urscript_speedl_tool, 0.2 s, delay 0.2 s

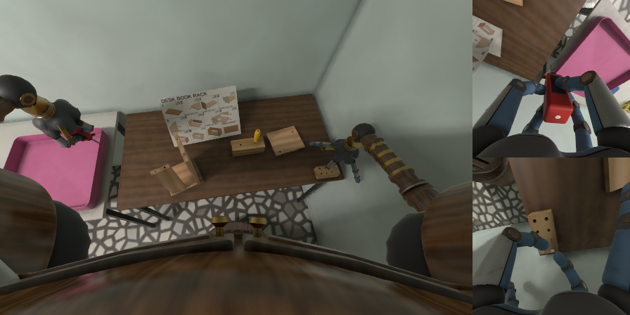R 516 974 426, -1 100 -3, 74 3 67, 20, tips 0 -20 163, 145 0 158, 0 19 163, -146 0 158. L -611 659 421, -17 97 20, -10 18 -98, 31, tips 0 25 176, 15 -12 173, -21 -25 176, -34 13 179. Base. Camera 1079, 0 91 42, 100 0 0

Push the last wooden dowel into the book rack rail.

speedl(in_tool([-0.003, 0.003, 0.003, 0.00, 0.00, 0.00]), a=5) # right
rq_move(229) # right
set_thumb([0.000, 0.000, 0.000]) # right
set_index([0.000, 0.000, 0.000]) # right
set_middle([0.000, 0.000, 0.000]) # right
set_ring([0.000, 0.000, 0.000]) # right
speedl(in_tool([0.000, -0.002, 0.001, 0.00, 0.00, 0.00]), a=5) # left
rq_move(234) # left
set_thumb([0.000, 0.000, 0.000]) # left
set_index([0.000, 0.000, 0.000]) # left
set_middle([0.000, 0.000, 0.000]) # left
set_ring([0.000, 0.000, 0.000]) # left
set_base([0.000, 0.000, 0.00])
